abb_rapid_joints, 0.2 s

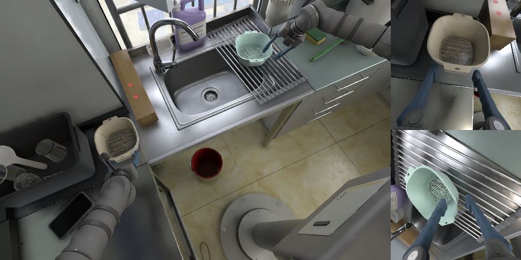R joints 71 57 -76 72 -114 74 -127, 667 -443 884, 34 17 -92, -81 -44 -38, 50. L joints -66 126 27 102 -156 20 -98, 632 377 866, 65 -14 -74, -21 -98 0, 92. Camera 241 254 1701, 36 -20 -91, -59 -81 -5
T_ROB_R: MoveAbsJ [70.9,57.5,-76.1,71.8,-113.7,73.9,-126.8], vmax, fine, tool0;
T_ROB_R: g_MoveTo 49.5;
T_ROB_L: MoveAbsJ [-66.1,125.7,27.1,101.8,-156.4,20.1,-98.2], vmax, fine, tool0;
T_ROB_L: g_MoveTo 91.9;

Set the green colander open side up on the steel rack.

T_ROB_R: MoveAbsJ [73.0,59.7,-76.2,74.7,-114.1,76.5,-126.8], vmax, fine, tool0;
T_ROB_L: MoveAbsJ [-63.5,123.1,25.2,105.6,-157.5,22.1,-99.3], vmax, fine, tool0;
